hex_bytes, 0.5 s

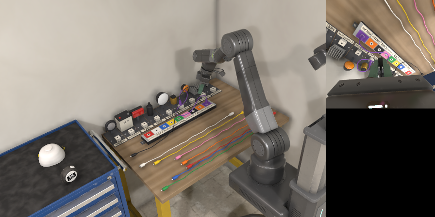R 111 1033 1540, -29 96 3, -10 0 -100, 13. Base. Camera 1205, -6 59 80, 100 9 0

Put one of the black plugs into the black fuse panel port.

7AE7DBB86936430A7FFFF800800800
